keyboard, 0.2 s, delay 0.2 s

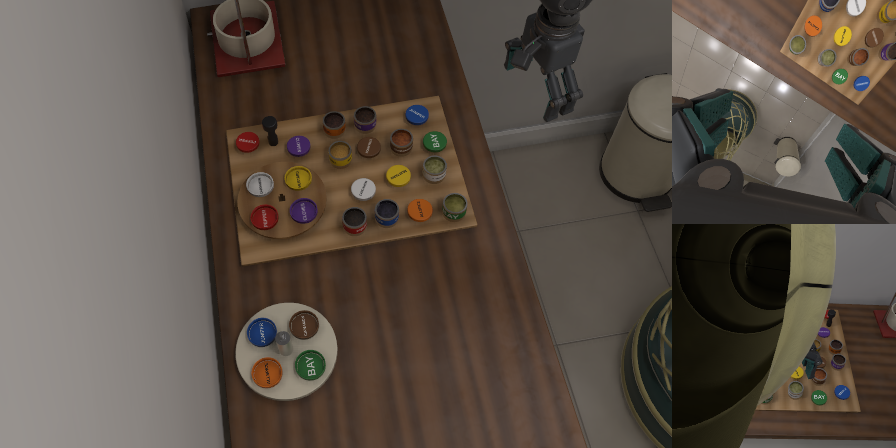R 290 1011 834, -1 100 0, -41 0 91, 112. Base. Camera 1341, -4 87 50, 100 5 0

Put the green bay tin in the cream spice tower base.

> r1 B 48 0 -0.1
